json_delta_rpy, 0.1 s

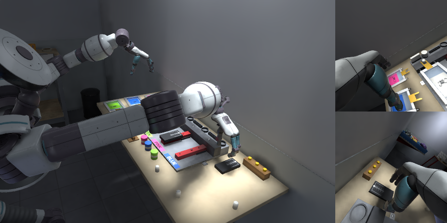R 906 -310 963, 0 0 -100, -1 -100 0, 71, tips 21 12 153, 30 104 155, 6 104 155. L 823 433 1124, 1 0 -100, -100 0 -1, 119, tips 22 14 152, 30 -130 154, 6 -130 154. Base. Camera 189 -932 1616, 47 75 -46, 86 -51 4

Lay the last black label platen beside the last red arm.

{"right": {"position": {"x": 1.9, "y": -4.3, "z": -12.6}}}
